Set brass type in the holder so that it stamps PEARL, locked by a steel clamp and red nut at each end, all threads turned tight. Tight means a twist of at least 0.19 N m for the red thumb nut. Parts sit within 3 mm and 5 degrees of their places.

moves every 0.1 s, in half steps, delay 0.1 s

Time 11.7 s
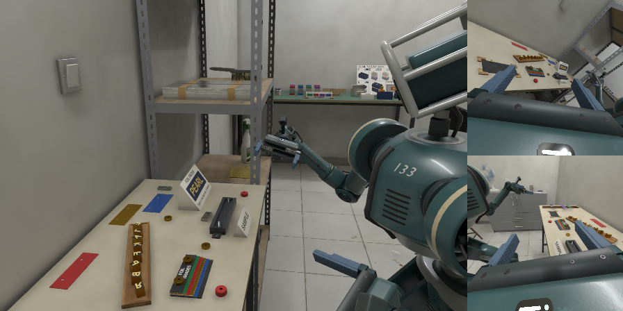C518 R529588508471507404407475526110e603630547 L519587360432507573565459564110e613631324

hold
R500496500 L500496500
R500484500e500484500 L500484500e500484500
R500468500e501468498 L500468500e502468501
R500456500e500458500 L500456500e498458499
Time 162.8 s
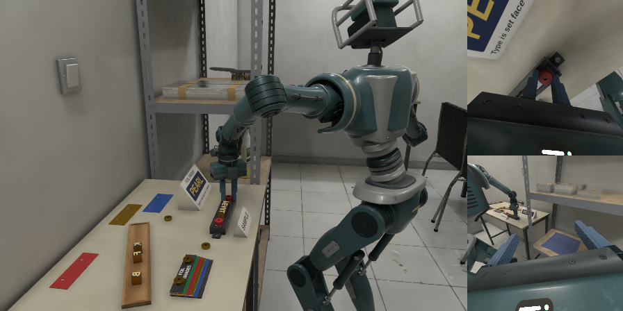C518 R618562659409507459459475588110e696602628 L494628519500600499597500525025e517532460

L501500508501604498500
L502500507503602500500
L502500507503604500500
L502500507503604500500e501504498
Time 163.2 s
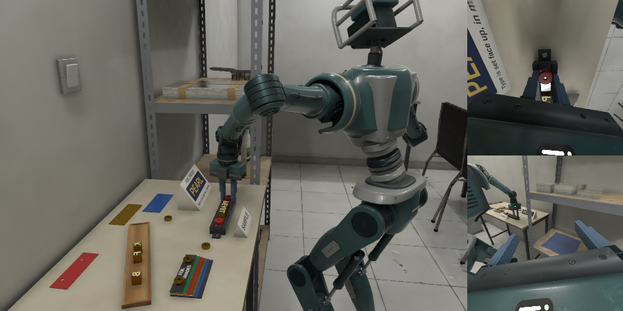C518 R618562659409507459459475588110e696602628 L494628519500600499586499449025e517532461

L502500507501604498500
L503500505501602498500
L503500505501604498500
L503500505501604498500
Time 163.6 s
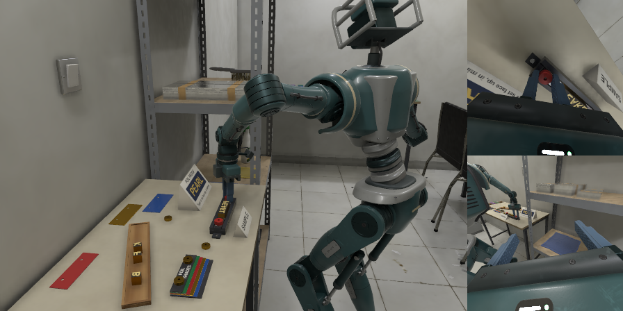C518 R618562659409507459459475588110e696602628 L494628519500600499524499403025e517532461

L505500504501604498500
L505500504501604498500
L505500504500602500500
L503500502500604500500
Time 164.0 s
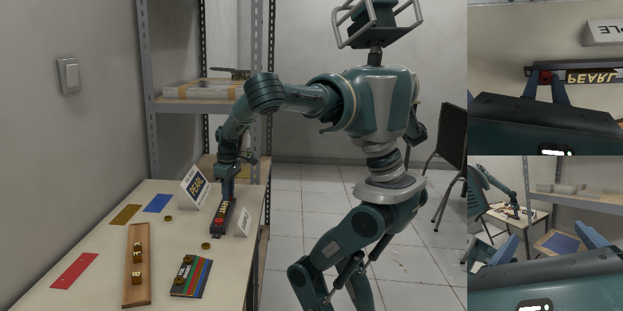C518 R618562659409507459459475588110e696602628 L494628519500600499449500414025e517531461

L502500504500582500500e500506500
L502500504500540500500
hold
hold
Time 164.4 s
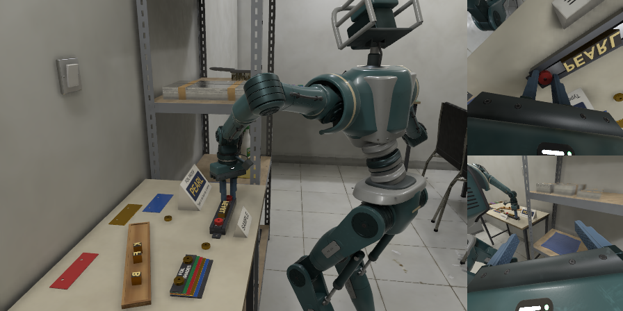C518 R618562659409507459459475588110e696603628 L494628519500600499416500446025e517531461

hold
L503500502501502498510
L503500502501502498509
hold
hold
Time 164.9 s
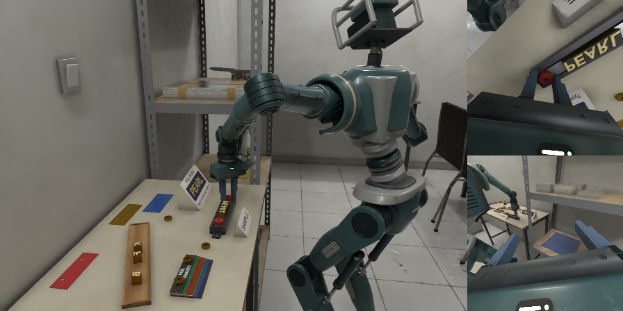C518 R618562659409507459459475588110e696603628 L494628520501600500415500447033e517531461

L500488500
L500464500
L496444499501488506509
L490434497500466513500
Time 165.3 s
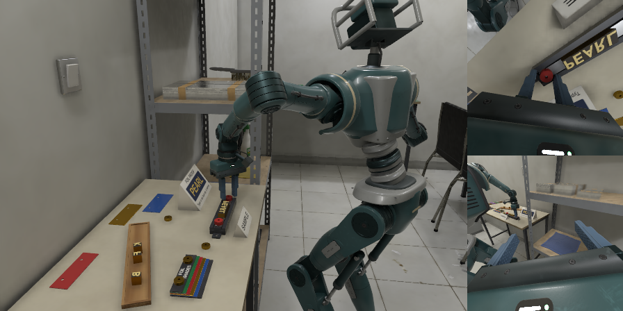C518 R618562659409507459459475588110e696603628 L494624520501600500415500447034e518529460

L487434497502450520516
L483438499506442528500
L480442497509442530508e536476483
L475444496512444533500e535486482
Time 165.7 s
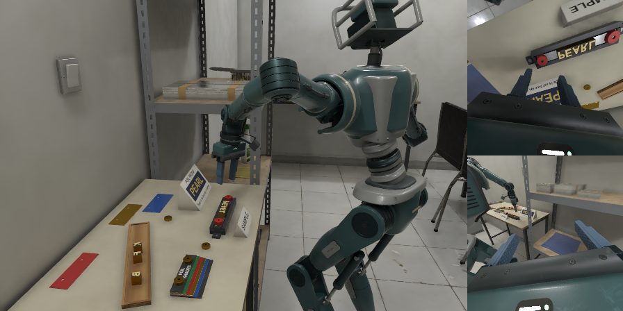C518 R618562659409507459459475588110e696603628 L491610519485599499439490421050e526522457

L468448495517444534507e531486486
L461450495520444533500e526490490
L452458493522446533505e517500491
L443470491527448534500
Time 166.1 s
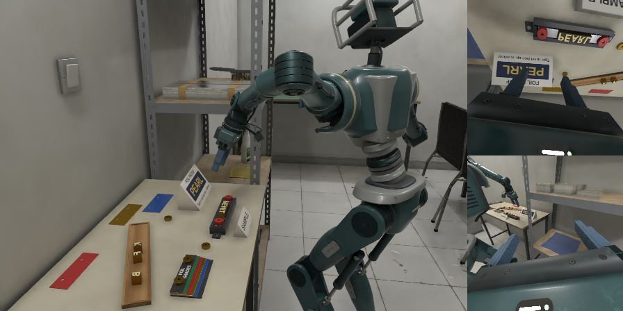C518 R618562659409507459459475588110e696602628 L484597518461592499480490402065e533519454

L437478489531448535500
L437488489534452534500
L436492490535454533500
L436494490538456530500
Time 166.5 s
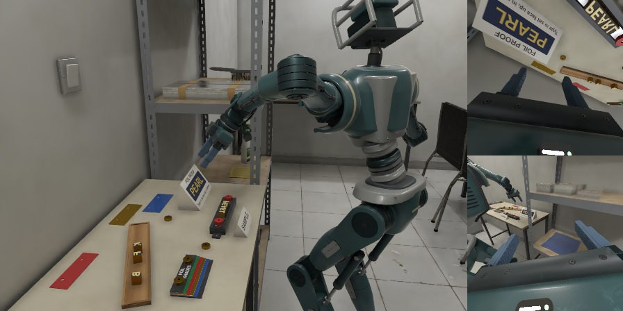C518 R618562659409507459459475588110e696602628 L471592516438579498519513403070e534522453

L443496491534464522500
L452496493524476514500
L467498494512488507500
L485500496504496501500
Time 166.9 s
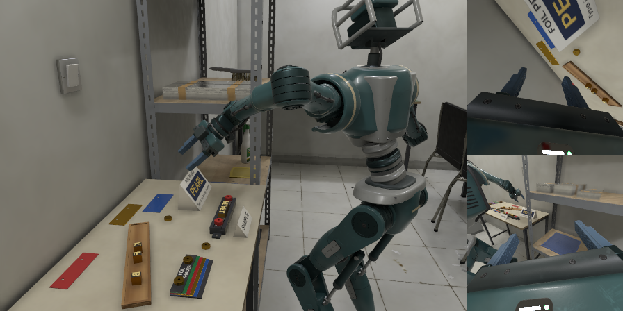C518 R618562659409507459459475588110e696602628 L458591514426567497539539417070e530527452

hold
hold
hold
hold
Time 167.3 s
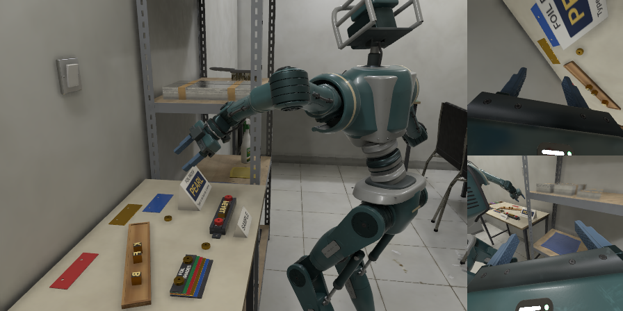C518 R618562659409507459459475588110e696602628 L457591513426567497540541418070e530527452

hold
hold
hold
hold
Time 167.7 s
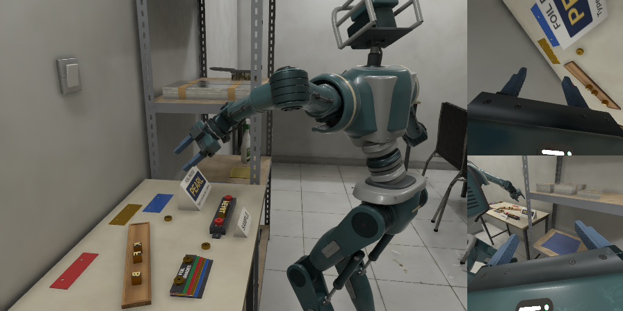C518 R618562659409507459459475588110e696602628 L457591513426567497540541418070e530527452

hold
hold
hold
hold
